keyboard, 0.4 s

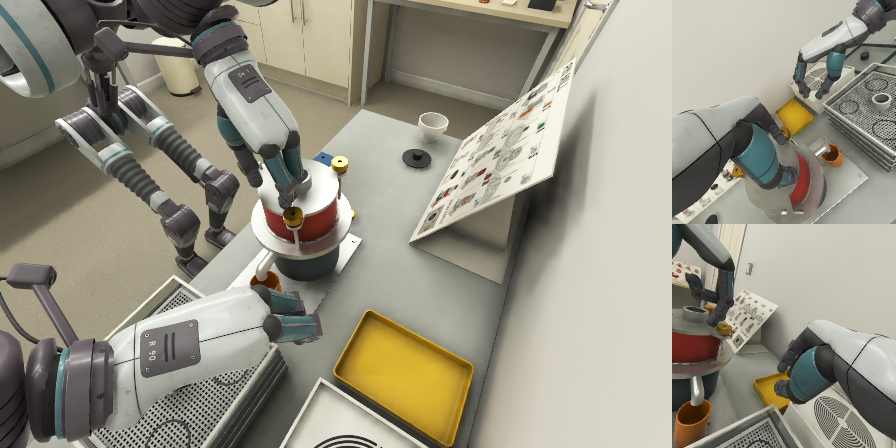R -63 359 136, 36 87 32, 89 -43 16, 15, tips 21 40 153, 30 76 154, 6 75 154. L -92 314 324, 1 100 -1, -75 1 66, 28, tips 22 -22 153, 23 -88 155, 9 -54 92. Base. Camera 540, 0 77 63, 100 -1 0

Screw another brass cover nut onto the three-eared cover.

L> d24 s2 z4 index -1 -1 0
